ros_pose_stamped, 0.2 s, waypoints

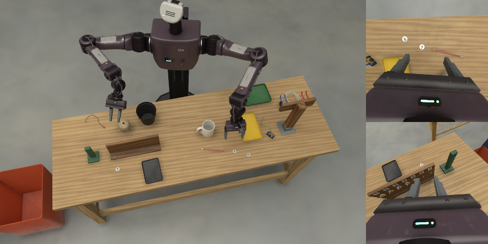R 527 -333 224, 76 -11 -64, -14 -99 0, 36. L 567 374 162, 28 4 -96, 14 -99 0, 90. Base. Camera 1320 112 1729, -47 -3 -88, -6 100 0
right_pose: {position: {x: 0.5272, y: -0.3332, z: 0.2237}, orientation: {x: 0.904, y: -0.063, z: 0.421, w: 0.031}}
right_gripper: {position: 0.0361}
left_pose: {position: {x: 0.5672, y: 0.3741, z: 0.1620}, orientation: {x: -0.987, y: -0.070, z: -0.144, w: 0.012}}
left_gripper: {position: 0.0900}
base: {forward: 0.0000, left: 0.0000, turn_left: 0.000}

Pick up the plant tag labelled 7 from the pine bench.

right_pose: {position: {x: 0.5276, y: -0.3332, z: 0.2234}, orientation: {x: 0.904, y: -0.063, z: 0.421, w: 0.031}}
left_pose: {position: {x: 0.5786, y: 0.3873, z: 0.1135}, orientation: {x: -0.994, y: -0.071, z: -0.080, w: 0.006}}
left_gripper: {position: 0.0860}
